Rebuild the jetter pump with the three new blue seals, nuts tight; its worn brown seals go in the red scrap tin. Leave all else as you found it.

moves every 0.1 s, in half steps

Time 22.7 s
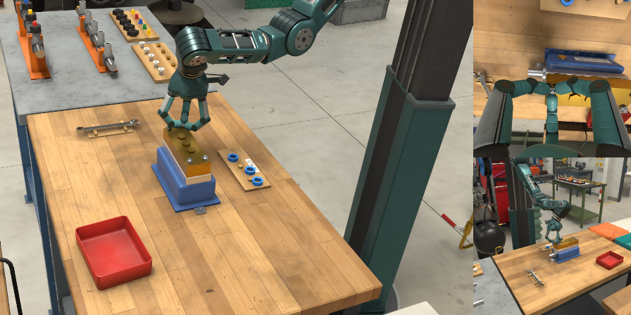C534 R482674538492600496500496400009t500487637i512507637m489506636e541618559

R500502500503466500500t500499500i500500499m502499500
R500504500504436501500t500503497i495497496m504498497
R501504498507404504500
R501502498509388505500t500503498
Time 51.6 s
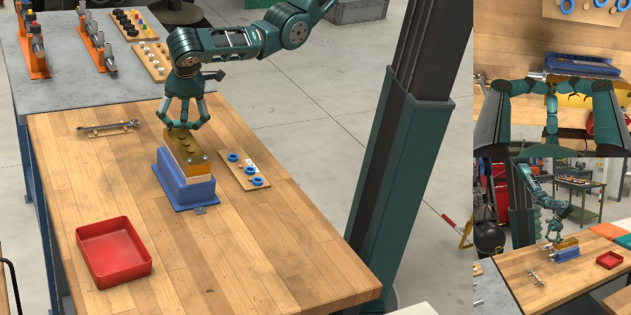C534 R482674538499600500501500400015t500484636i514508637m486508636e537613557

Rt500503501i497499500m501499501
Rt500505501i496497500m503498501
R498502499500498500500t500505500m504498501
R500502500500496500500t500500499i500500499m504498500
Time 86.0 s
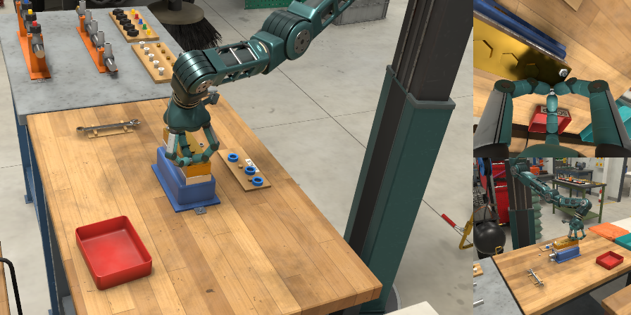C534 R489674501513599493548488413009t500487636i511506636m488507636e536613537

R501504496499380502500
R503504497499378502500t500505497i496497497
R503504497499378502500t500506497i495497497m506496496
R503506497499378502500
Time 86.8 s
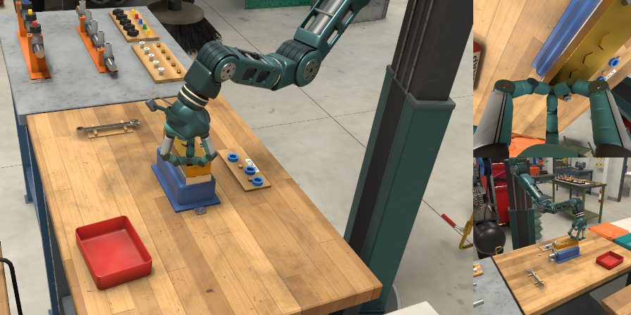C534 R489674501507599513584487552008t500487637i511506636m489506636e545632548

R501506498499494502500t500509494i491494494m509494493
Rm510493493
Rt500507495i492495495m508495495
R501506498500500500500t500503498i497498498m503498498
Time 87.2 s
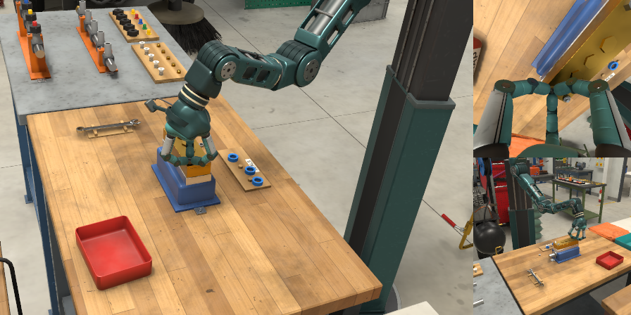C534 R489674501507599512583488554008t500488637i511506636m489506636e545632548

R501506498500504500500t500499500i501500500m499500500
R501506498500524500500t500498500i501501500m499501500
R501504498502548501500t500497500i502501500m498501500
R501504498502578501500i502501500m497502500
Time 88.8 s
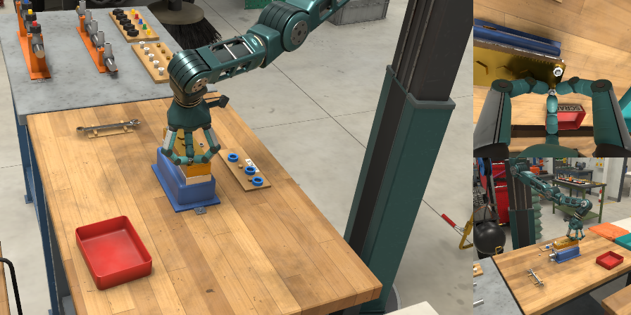C534 R489674501509599490514489402014t500484636i513508636m486508636e533606535

Rt500505500i497498501m504498500
R497504497497494500500t500505500i496498501m499500500
R498504496497474500500t500505500i496497500
R500504497497448500500t500501499i499499499m501499499
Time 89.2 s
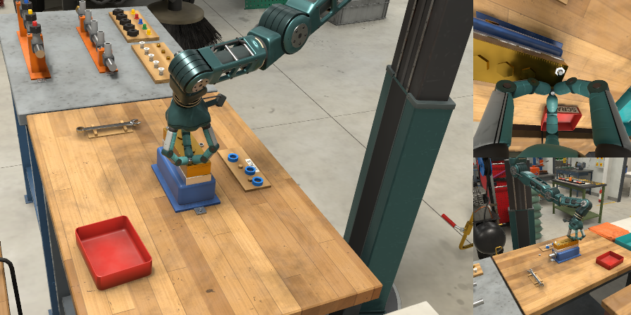C534 R489674501510599491527488404010t500488638i511506637m486508636e534608536

R498504496497418500500t500509493i488493490m514492491
R499506494500392500500t500518484i478487478m524486479
R499504494500380500500t500524478i473484469m529483469
R501504496500378500500m528484469
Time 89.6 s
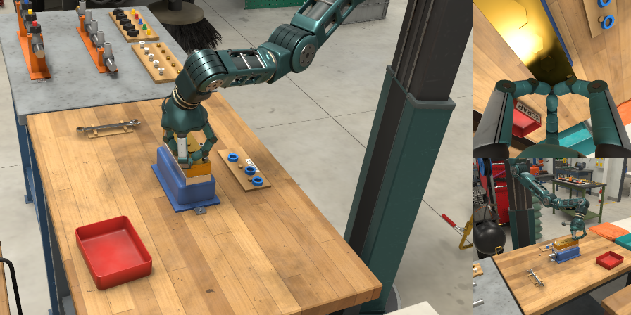C534 R489674501515599500586487451008t500488637i510506636m489507636e540619539

R501504496499378502500
R501506496499380502500t500523477
R503506497499380502500
R503506497499386502500
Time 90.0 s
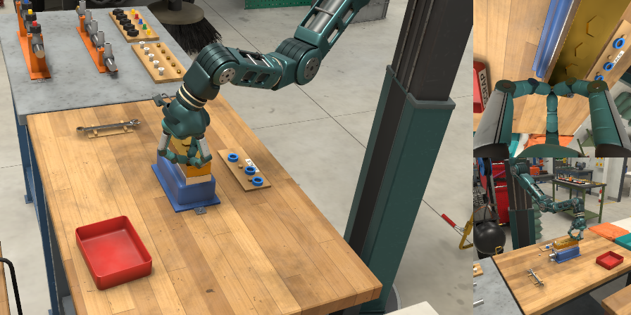C534 R489674501509599511593487535008t500488637i510506636m489507636e545630546

R503504497499428502500
R503504497499474502500
R503506497500494500500
hold
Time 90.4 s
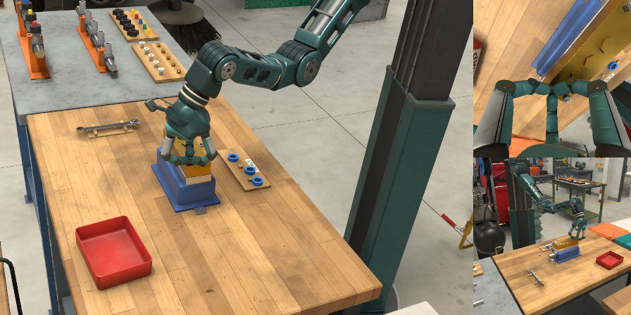C534 R489674501506599513583488554008t500488637i510506636m489507636e545632548

hold
Rt500519483i478487478m523487478
R503506497500500500500t500507495i491495494m509495494
R503506497500502500500t500499500i500500501m500500501
R503506497500506500500t500498500i501501500m499501500
R503506497500522500500t500498500i502501500m498501500
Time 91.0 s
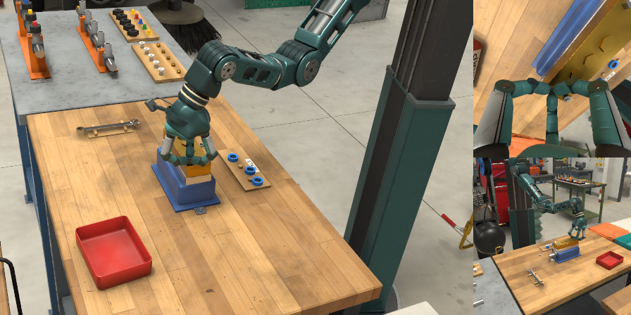C534 R489674501507599512585488552009t500487637i511506636m489507636e545632548

R501506498500546500500t500498500i502501500m497502500
R498502499500578500500t500497500i503502500
R500500500502604501500m499501500
R500500500502614501500t500497500
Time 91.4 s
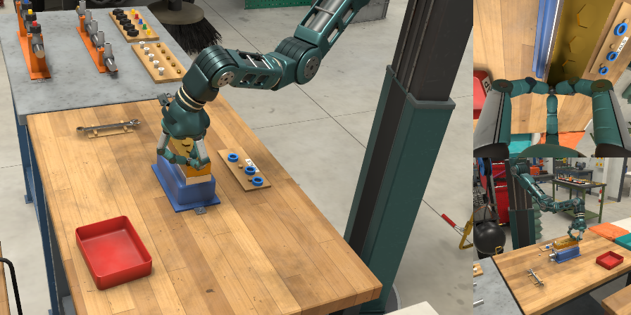C534 R489675501513599507599487500016t500484637i514508636m486508636e544628544

R500502500500618503500
R498502499499618502500i499500500
R500500500500618500500t500499501
R500502500500618500500t500500501
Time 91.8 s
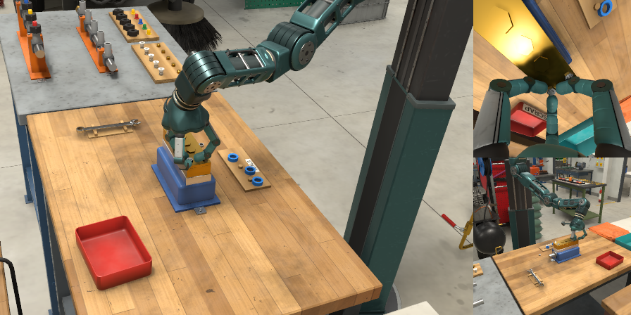C534 R489675501514599495562487423016t500483636i514508636m486508636e538616538

R499502502502610501500
R500500503502568501500
R503502503501524498500
Rt500498502
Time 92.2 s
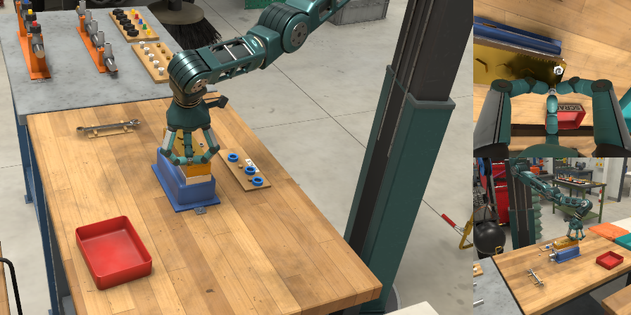C534 R489674501508599490515489402015t500484636i514508636m486508636e533606535

hold
R500504500t500502501i498499501m502499500
Rt500505500i496498501m504498500
R498504499497494500500t500506499m504498500
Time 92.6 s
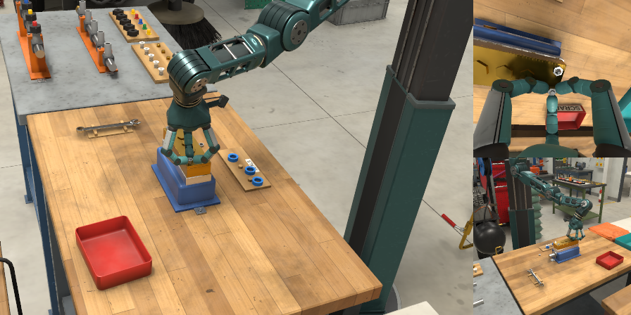C534 R489674501509599490514489402012t500486637i512507637m487507637e533606535

R500504497497474500500t500506499i495497500m501500500
R500504497498450499500t500503497i495497496m505497496
R498504496498418499500
R499504494497392500500t500503497i495497496m506496496
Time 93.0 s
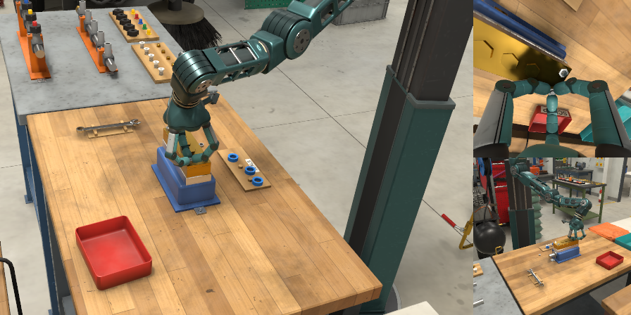C534 R489674501513599493548488413009t500488637i510506636m488507636e536612537

R501504496499380502500t500504497i495497496
R500504497499378502500
R501504496499378502500t500506497i494496496m507496496
R501504496499378502500
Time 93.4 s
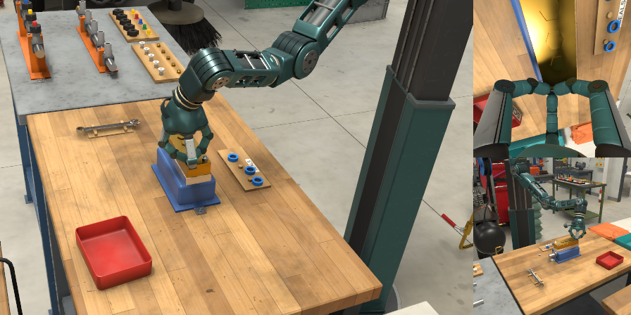C534 R489674501514599505597487482008t500487636i510506636m489506636e543626542

R503504497499378502500t500507496i492495495m508495495
R503504497499386502500
R501504496499428502500t500508494i491495493m509495493
R500504497499474502500
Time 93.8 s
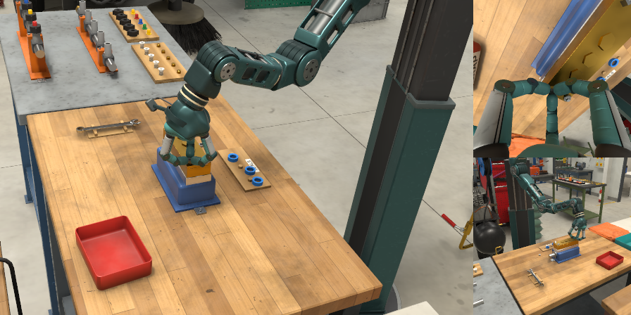C534 R489674501507599513584487553008t500487636i510506636m489506636e545632548

Rt500509494i490494493m510494492
R500504497499498502500i489493492
Rt500507495i491495494m508495494
R501504496499500502500t500502498i497498498m503498498
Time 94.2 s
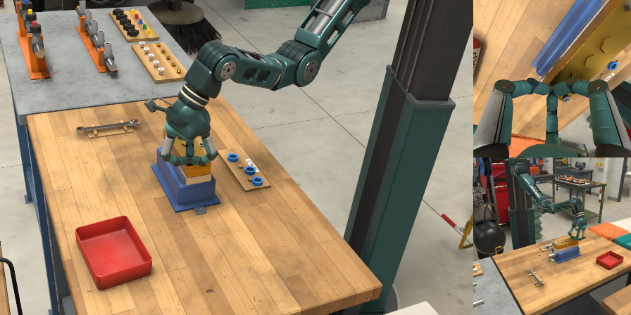C534 R489674501507599513583488554008t500488636i510506636m489506636e545632548

R501504496499506502500t500499500i501500500m499500500
R500504497499530502500t500498500m499501500
R501504498497558500500t500498500i502501500m498501500
R501502498497586500500t500498500i502501500m498501500
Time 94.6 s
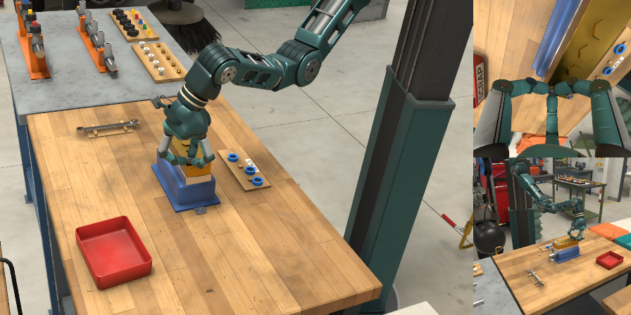C534 R489675501510599509596488526012t500485636i512507636m488507636e545631547

R500500500496606502500t500498500m498501500
R500500500497616503500
R500500500497618503500
R500500500498618506500
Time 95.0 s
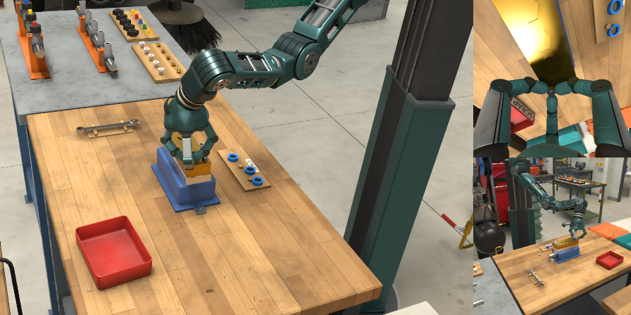C534 R489674501511599496582489444014t500484636i512507635m486508636e543625542

R500500497498618506500
R500502497499618504500
R498500499502610504500i501501501
R499500502503568503500
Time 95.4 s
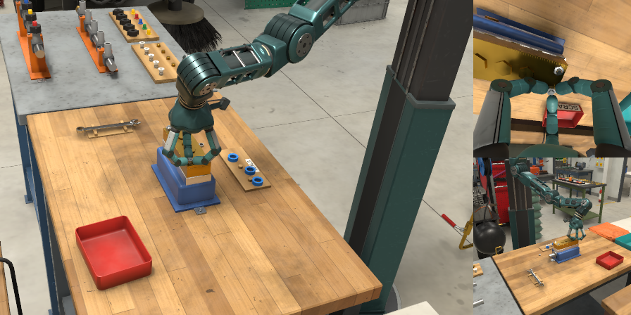C534 R489674501502600492515492401015t500484636i513508636m486508636e537612536

R502500504502524501500
hold
hold
hold
R498502499
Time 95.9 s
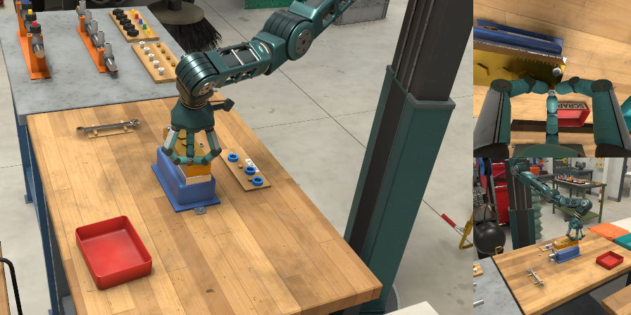C534 R489674501501600492510492401015t500484636i513508636m486508636e536611536

Rt500505500i496498500m504498500
R498500499498498499500
R498498499498484499500t500505500m504498500
R498500499500458500500t500500499i499500500m501500500
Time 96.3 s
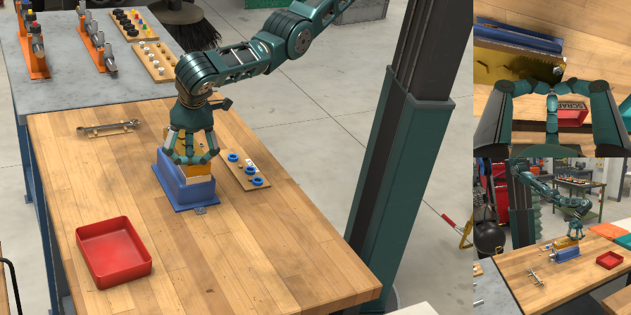C534 R489674501502600491515491402010t500487637i511506636m488507637e536611536

R497500497499428502500t500509493i489493491m512493490
R500500497499402502500t500517485i478488478m522487478
R500500497500388500500t500523479i473484468m527485469
R498500499500384500500m526485471
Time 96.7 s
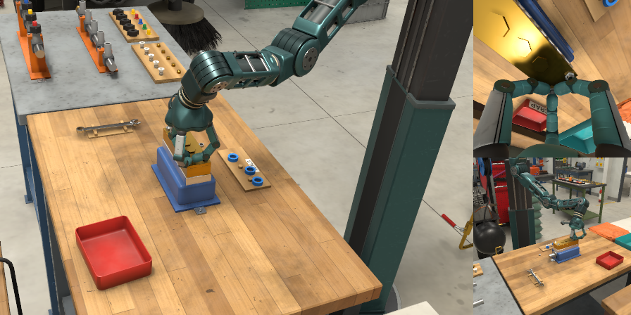C534 R489674501507600494573491433007t500487637i511506636m490506636e542623540

R498502499500380500500
R498502499499380502500
R498502499499382502500
R498502499499382502500
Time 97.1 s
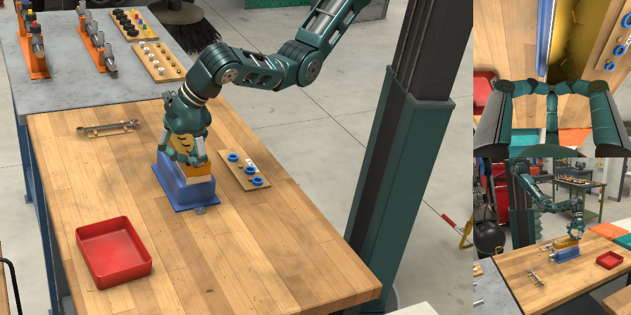C534 R489674501509600502598491515008t500487637i511506636m490506636e546632547

R497502497499408502500
R497502497497456500500
R497502497498488499500
hold
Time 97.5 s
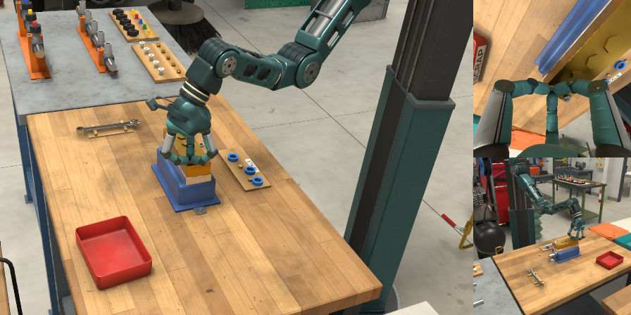C534 R489674501507600504583492555008t500487637i511506636m490506636e546634551

hold
Rt500513490i484490486m515491487
R497502497501504498500t500500501i499500500m501500500
R497502497501506498500t500499500i501500500m499500500
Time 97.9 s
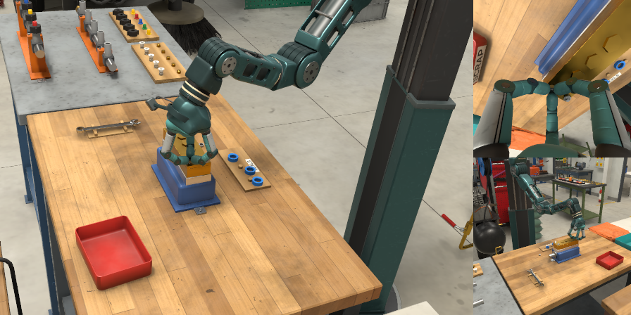C534 R489674501507600505584492554008t500487637i511506637m490506636e546634551

R497504497501510498500t500498500i501501500m499501500
R498504499501536498500t500497500i502501500m498501500
R500504500501568498500t500497500i502501500m498501500
R502504501501596498500i502501500m498501500
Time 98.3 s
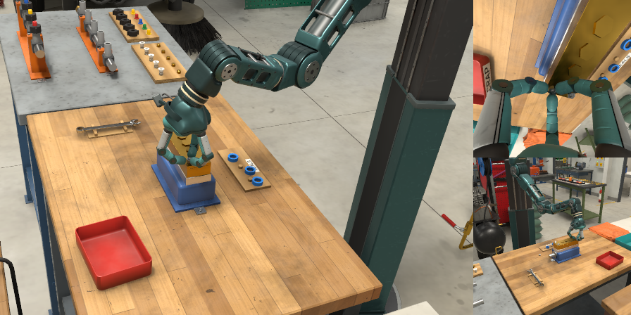C534 R489674501509600502597491521014t500484637i513508636m488507636e546633549

R500502500500612500500i502501500m498501500
R500500500500618500500
R500498500500618500500i500500499
R500498500502618501500i499500500
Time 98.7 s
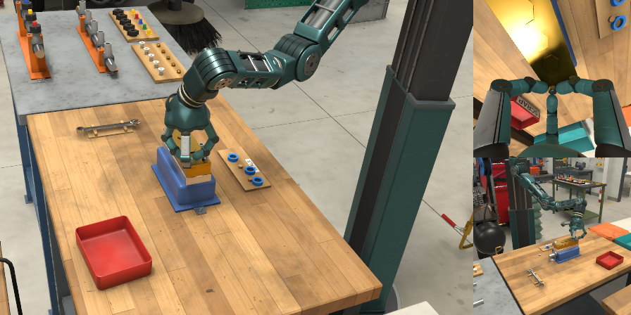C534 R489674501507600494578490438015t500483637i514508635m486508636e543626542

R501502498500618500500
R500502497500618500500
R498500499501610498500
R500498503503568500500
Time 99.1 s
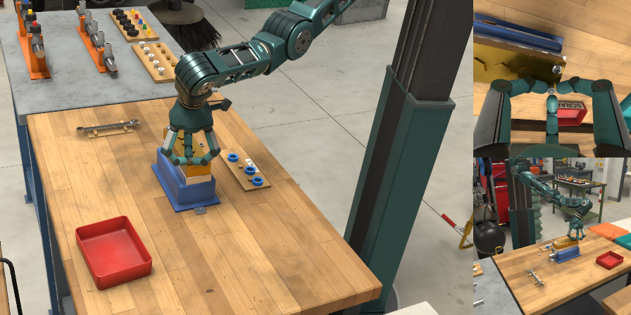C534 R488674500501600491508491401016t500483637i514508636m486508636e536610536

R502500504502524501500t500500499
R502500501500504500500
hold
hold
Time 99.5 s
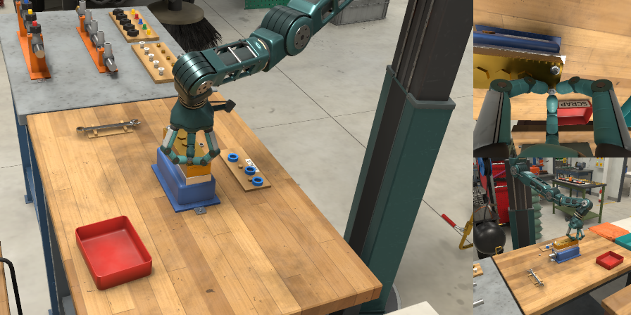C534 R489674501500600492503492400016t500483636i514508636m486508636e535608535

hold
hold
R499498502t500505500i496498500m504498500
R499498502500494500500
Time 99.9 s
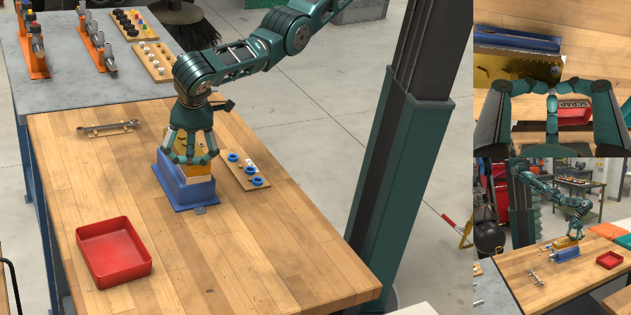C534 R489674501501600492504492400012t500486636i512507637m488507636e535608535

R500498500500468500500i496498500m504498500
R498500499500440500500t500499500i500500499m504498500
R498502499497412500500t500508494i488493491m511494492
R498502499499392502500t500506496i492495494m507496495
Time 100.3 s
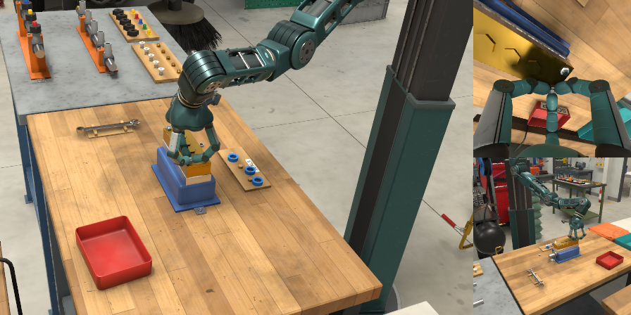C534 R489674501505600492553490416008t500487636i511507636m490506636e539617538

R500502500502384501500t500505497i493496495m504497496
R500502500500382500500t500506497i492495495m505497495
R500502500500382500500t500506496i492495494m506496494
R500502500499380502500i491494494
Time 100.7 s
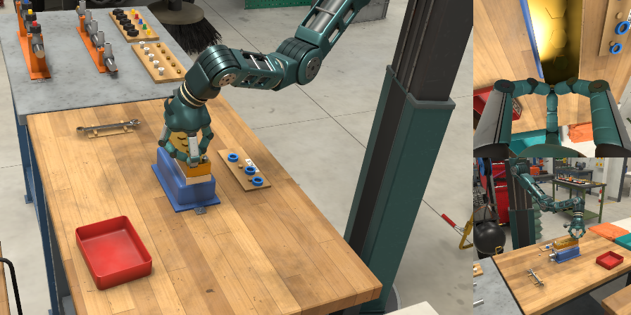C534 R489674501509600499599491488008t500487636i511507636m490506636e545629544

R500502500499380502500t500507496i491494493m508496494
R497502500500390500500
R497502500500432500500t500507495i490493492m509495493
R497502500497476500500
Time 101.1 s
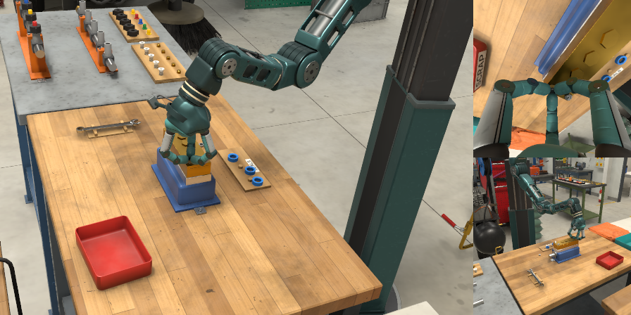C534 R489674501507600505586491549008t500488636i511506636m490506636e546634550

Rt500508494i488493491m510494492
hold
Rt500507495i490494492m509495493
Rt500502499i497498498m503498498
R497502500501506498500t500499500i501500500m499500500
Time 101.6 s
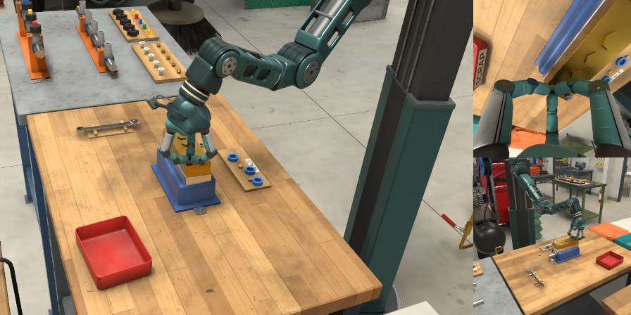C534 R489674501507600504586492550008t500488636i511506636m490506636e546634551

R497502500501524498500t500498500i501501500m499501500
R498504499500544500500t500497500i502501500m498501500
R500504500500576500500t500497500i503502500m498501500
R500502500500604500500
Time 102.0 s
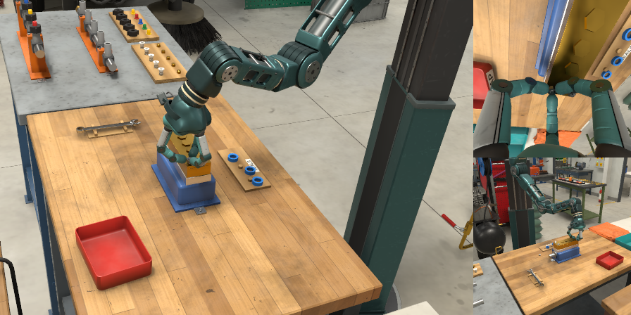C534 R489674501509600501599491508014t500484636i513508636m487507636e546633548

R498500499500616503500
R501498498502618504500
R500498500503618503500m499500500
R500500497502616501500
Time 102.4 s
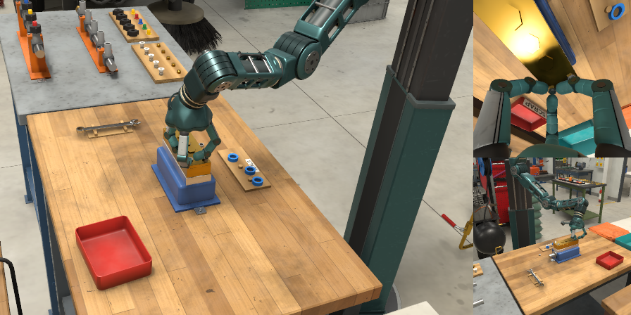C534 R489674501505600495569493428015t500484636i514508636m487508636e543624540

R501502498502606501500i500500501
R498498499502596501500
R499498502502574501500
R500498503500538500500
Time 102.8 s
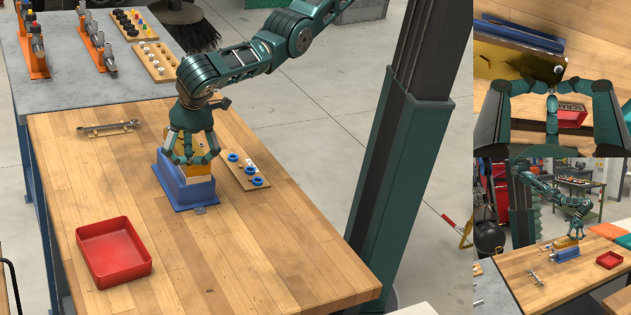C534 R489674501500600495513495401015t500484636i514508637m486508636e536609534

hold
R500500500
Rt500500501
Rm499500501
Rt500505501i495497500m504498501
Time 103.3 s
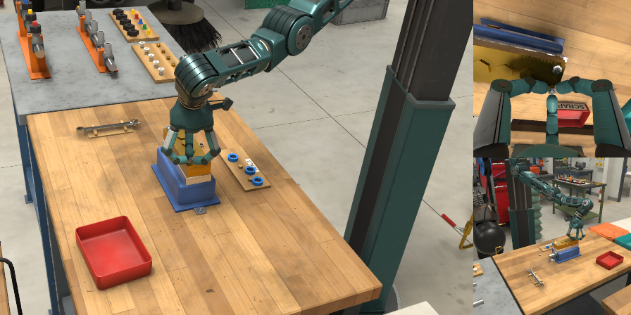C534 R489674501501600494512494401015t500484637i514508637m486508636e535607534

R500500500500498500500t500505500
R500500500500486500500t500505500i495497500m505497500
R500500500500460500500t500499499i500500499m503499499
R500502497500432500500t500509493i488493490m511494491
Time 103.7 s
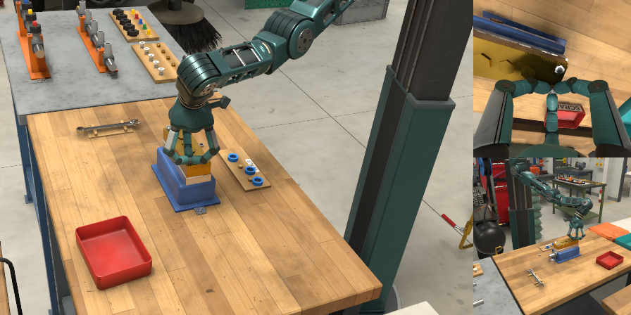C534 R489674501502600494526494403009t500487638i511507638m489506638e537611535

R500502497500404500500t500518485i478487478m521488479
R500500500500388500500t500524478i471483466m527484467
R500500500500382503500i471483467m527485469
R500502500500382503500t500523479
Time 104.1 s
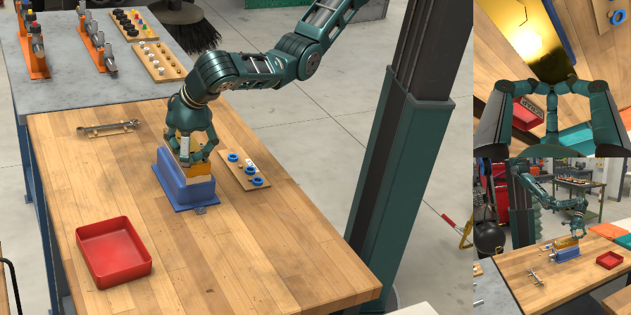C534 R489674501506600497586494450007t500488637i511506637m491505637e544626542

R500502500499382502500t500523478m527485468
R499502502500382500500i471483466
R497502500500380500500
R497502500499404502500
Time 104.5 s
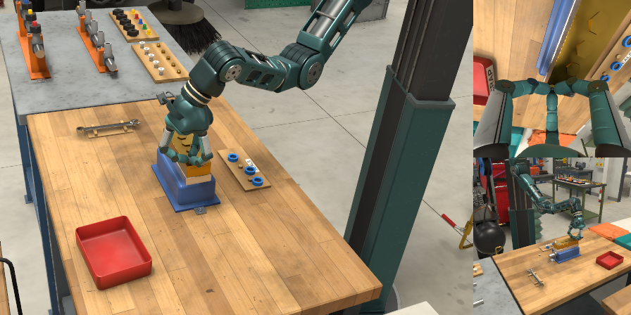C534 R489674501506600503593494536007t500488637i511506637m491505636e547635550

R496502499497450500500
hold
hold
R496502499500502500500t500519483i475485474m523487476
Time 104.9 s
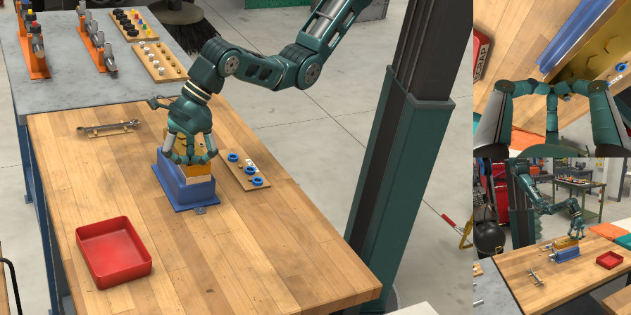C534 R489674501504600503583495556007t500488637i511506637m491505636e547636552

R496502499500504500500t500508494i489493492m510494492
Rt500499500i499500500m500500501
R496502499500510500500i501501500m499500500
R496502499501534498500t500497500i502501500m498501500
